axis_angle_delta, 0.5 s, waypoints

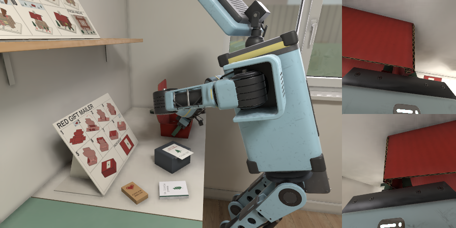R 525 -271 33, 56 9 -83, -30 95 -10, 15. L 457 -53 27, 53 15 -84, -28 96 0, 24. Base. Camera -61 934 535, 45 -83 -34, -87 -49 2

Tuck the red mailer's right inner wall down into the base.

right position: 0.1 -0.4 -1.5; rotation: -0.79 -0.20 -0.58 0.9; gripper: 1.2
left position: 0.1 0.2 -0.5; rotation: 0.56 -0.83 0.04 1.1
base: 0.0 0.0 0.0
